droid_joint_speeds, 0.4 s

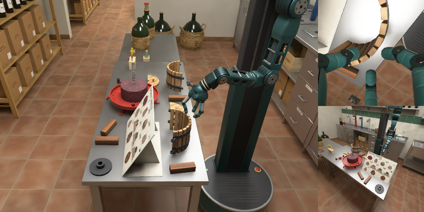R joints 75 -2 106 -15 -54 -162, 151 -394 202, 0 -21 -98, 0 98 -21, 38, tips 0 -28 152, 24 14 152, -24 14 152. Torso joints 829. Base. Camera 1231 -603 982, -82 3 -57, 2 100 2

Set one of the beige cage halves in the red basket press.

[0.05, -0.01, 0.01, 0.05, 0.01, -0.05, 0.74, 0.000, 0.000, 0.000, 0.000, 0.000, 0.000, 0.000, 0.000, 0.000, 0.000, 0.003, 0.000, 0.009]
